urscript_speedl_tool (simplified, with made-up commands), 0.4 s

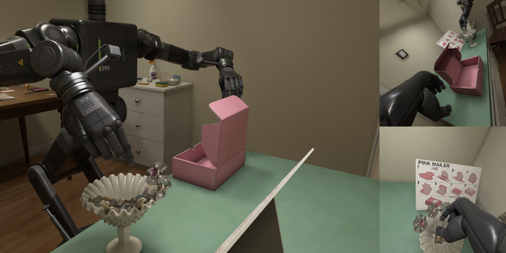R -116 223 532, 37 90 21, 49 0 -87, 6, tips 15 32 124, 16 62 126, 6 44 74, -10 40 66, -22 39 59. L 150 227 1122, 5 95 -30, -13 31 94, 40, tips 15 -19 124, 21 -75 125, 4 -74 125, -12 -75 122, -28 -77 109. Base. Camera 1209, 1 29 96, 100 -3 0

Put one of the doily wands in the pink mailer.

right: speedl(in_tool([-0.018, 0.003, 0.068, -0.01, 0.00, 0.02]), a=5)
right: rq_move(241)
right: set_thumb([0.000, 0.000, 0.000])
right: set_index([0.000, 0.000, 0.000])
right: set_middle([0.000, 0.000, 0.000])
right: set_ring([0.000, 0.000, 0.000])
right: set_little([0.000, 0.000, 0.000])
left: speedl(in_tool([0.000, 0.000, 0.000, 0.00, 0.00, 0.00]), a=5)
left: rq_move(148)
left: set_thumb([0.000, 0.000, 0.000])
left: set_index([0.000, 0.000, 0.000])
left: set_middle([0.000, 0.000, 0.000])
left: set_ring([0.000, 0.000, 0.000])
left: set_little([0.000, 0.000, 0.000])
set_base([0.000, 0.000, 0.000])
